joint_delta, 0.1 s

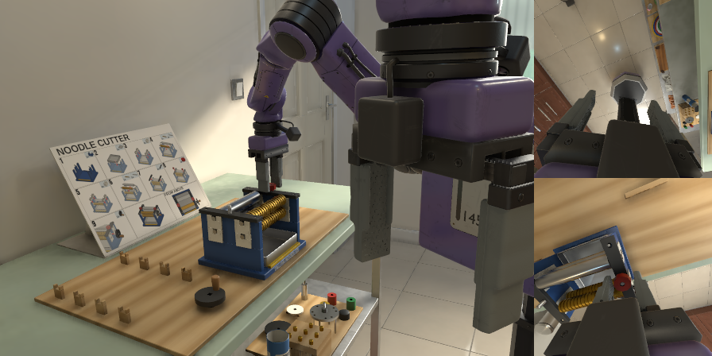R joints 136 0 -83 122 72 -75 -22, 195 -573 160, 0 0 -100, -92 -40 0, 38. L joints 151 32 51 96 -8 -107 80, 461 158 317, 0 0 -100, 0 -100 0, 94. Torso joints 743. Base. Camera 673 349 456, -44 -86 -26, -89 46 -4

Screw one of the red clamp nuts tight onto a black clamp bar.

R540505517499449532138500 B500500500
